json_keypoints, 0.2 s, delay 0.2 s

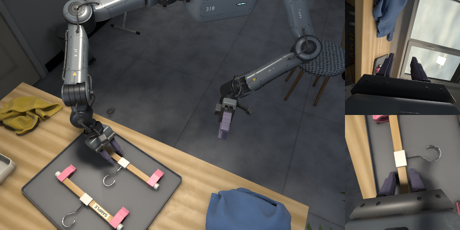R 494 -561 787, 36 32 -87, 65 -76 -1, 40. L 558 -160 894, 88 -47 0, 2 3 100, 46. Camera 985 -420 1630, -59 11 -80, 23 97 -3
{"right": {"points": [450.0, -600.1, 891.5, 474.2, -538.7, 786.9, 513.3, -584.0, 786.5]}, "left": {"points": [451.9, -103.5, 894.1, 558.3, -159.1, 926.8, 557.0, -161.4, 860.8]}}

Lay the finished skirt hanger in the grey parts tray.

{"right": {"points": [442.1, -606.4, 948.3, 466.2, -545.0, 843.7, 505.3, -590.3, 843.3]}, "left": {"points": [451.8, -103.7, 894.1, 558.2, -159.3, 926.8, 556.9, -161.5, 860.8]}}
